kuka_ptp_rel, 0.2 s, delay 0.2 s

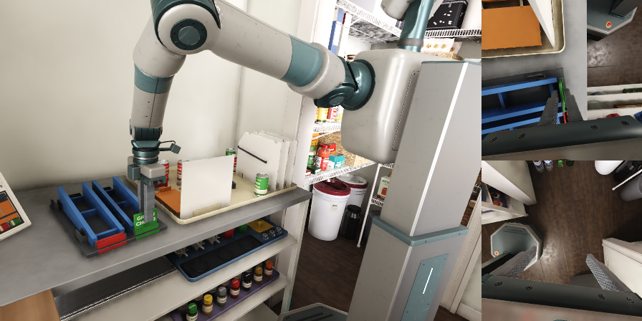R joints 21 109 -54 139 -102 56 -140, 278 -497 143, 0 0 -100, 0 -100 0, 128. L joints 49 111 -94 110 -90 45 111, 210 693 63, 0 0 -100, -92 -40 0, 18. Torso joints 764. Base. Camera -527 752 467, 87 -40 -29, -39 -92 10

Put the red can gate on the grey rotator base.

L: PTP_REL {A1 0.09, A2 0.64, A3 0.75, A4 0.32, A5 0.52, A6 0.81, A7 -0.44}
